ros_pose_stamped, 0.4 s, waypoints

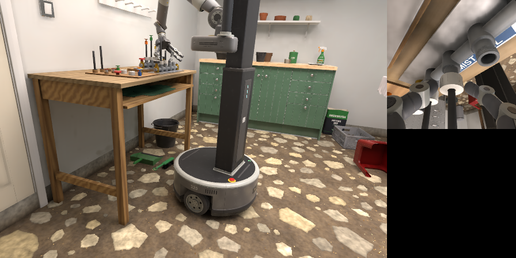R 504 -49 931, -41 29 -87, -65 -76 5, 42, tips 0 -34 175, 30 124 158, 0 31 178, -30 124 158. Base. Camera -606 1357 999, 48 -81 -32, -85 -52 5
pose: {position: {x: 0.5036, y: -0.0489, z: 0.9307}, orientation: {x: -0.905, y: 0.338, z: 0.250, w: 0.068}}
gripper: {position: 0.0420}
thumb: {thumb_x: 0.0000, thumb_y: -0.0339, thumb_z: 0.1755}
index: {index_x: 0.0303, index_y: 0.1239, index_z: 0.1577}
middle: {middle_x: 0.0000, middle_y: 0.0313, middle_z: 0.1778}
ring: {ring_x: -0.0303, ring_y: 0.1238, ring_z: 0.1578}
base: {forward: 0.0000, left: 0.0000, turn_left: 0.000}

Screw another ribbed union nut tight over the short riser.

pose: {position: {x: 0.5031, y: -0.0487, z: 0.9306}, orientation: {x: -0.920, y: 0.293, z: 0.253, w: 0.056}}
gripper: {position: 0.0377}
thumb: {thumb_x: 0.0000, thumb_y: -0.0309, thumb_z: 0.1755}
middle: {middle_x: 0.0000, middle_y: 0.0273, middle_z: 0.1778}
ring: {ring_x: -0.0303, ring_y: 0.1247, ring_z: 0.1566}
base: {forward: 0.0002, left: 0.0000, turn_left: 0.000}
